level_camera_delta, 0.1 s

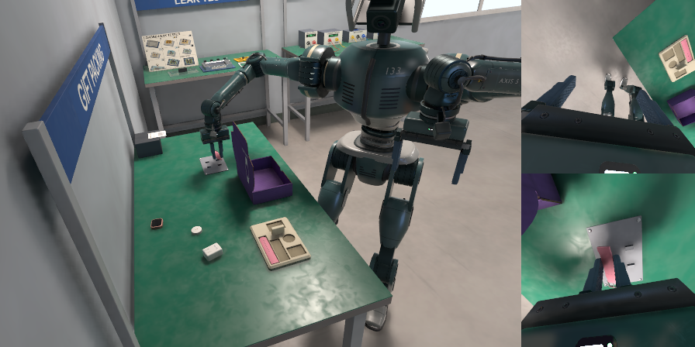R -220 668 1240, 0 100 1, -94 0 -33, 20. L 332 399 622, 0 100 0, -84 0 54, 110. Base. Camera 718, -3 53 85, 100 6 0

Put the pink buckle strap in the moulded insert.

R496475443500500500497 L500501499 B500500500
